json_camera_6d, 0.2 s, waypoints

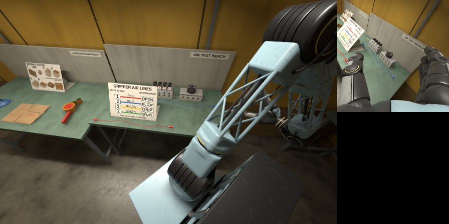R 432 -65 711, -52 -59 61, 78 -62 6, 152, tips 0 -92 176, 30 90 178, 0 90 178, -30 90 178. Base. Camera 1709, 0 -66 -75
{"arm": {"position": [0.432, -0.065, 0.711], "rotation": [-0.348, -0.509, -0.787, 0.781, -0.622, 0.058], "gripper": 0.152, "thumb": [0.000, -0.092, 0.176], "index": [0.030, 0.090, 0.178], "middle": [0.000, 0.090, 0.178], "ring": [-0.030, 0.090, 0.178]}, "base": [0.000, 0.000, 0.000]}

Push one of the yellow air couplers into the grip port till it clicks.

{"arm": {"position": [0.432, -0.065, 0.711], "rotation": [-0.348, -0.509, -0.787, 0.781, -0.622, 0.058], "gripper": 0.152, "thumb": [0.000, -0.092, 0.176], "index": [0.030, 0.090, 0.178], "middle": [0.000, 0.090, 0.178], "ring": [-0.030, 0.090, 0.178]}, "base": [0.000, 0.000, 0.000]}
